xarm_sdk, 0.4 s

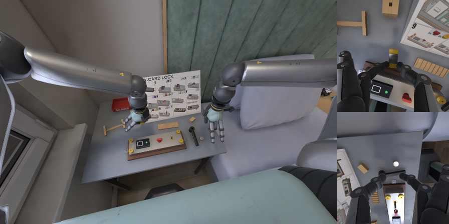R 418 -298 138, 0 -1 -100, -100 -1 0, 30, tips 0 -25 145, 23 102 129, 0 23 147, -23 100 132. L 533 62 110, 21 10 -97, 24 -97 -5, 14, tips 0 17 144, 23 -94 137, 0 -15 146, -23 -94 137. Base. Camera 130 -17 657, 63 -13 -77, -20 -98 0
right.set_servo_cartesian([418.4, -297.7, 138.3, 179.8, -0.4, -89.4])
right.set_gripper_position(203)
right.move_thumb(0.0, -25.1, 145.0)
right.move_index(23.0, 102.5, 129.2)
right.move_middle(0.0, 22.8, 146.9)
right.move_ring(-23.0, 99.5, 131.9)
left.set_servo_cartesian([533.0, 62.1, 110.3, -177.1, -12.9, 13.5])
left.set_gripper_position(95)
left.move_thumb(0.0, 16.6, 144.2)
left.move_index(23.0, -94.0, 136.5)
left.move_middle(0.0, -15.2, 145.8)
left.move_ring(-23.0, -93.9, 136.6)
base.move(0.0, 0.0, 0.0)

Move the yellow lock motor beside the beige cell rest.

right.set_servo_cartesian([418.9, -297.8, 138.0, 179.7, -0.4, -89.4])
right.set_gripper_position(204)
right.move_thumb(0.0, -25.0, 145.1)
right.move_index(23.0, 102.5, 129.1)
right.move_middle(0.0, 22.7, 146.9)
right.move_ring(-23.0, 102.9, 128.7)
left.set_servo_cartesian([521.1, 36.1, 49.2, -175.5, -14.7, -1.9])
left.set_gripper_position(2)
left.move_thumb(0.0, 2.6, 138.5)
left.move_index(23.0, -94.2, 136.5)
left.move_middle(0.0, 6.5, 136.0)
left.move_ring(-23.0, -94.1, 136.6)
